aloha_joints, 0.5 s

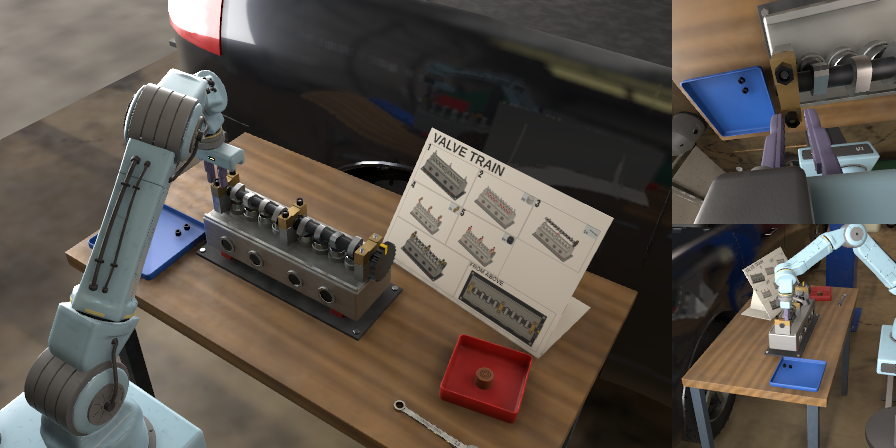R joints -3 38 31 87 -42 73 17, 577 211 190, 0 0 -100, 4 -100 0, 21. Torso joints 493. Base. Camera -224 -666 1030, 63 44 -64, 57 -82 0
[-0.047, 0.659, 0.548, 1.513, -0.727, 1.267, 0.288, 0.29, 0.493, 0.000, 0.000, 0.000]

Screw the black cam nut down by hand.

[0.096, 0.691, 0.774, 1.568, -0.892, 1.291, -0.674, 0.29, 0.493, 0.000, 0.000, 0.000]
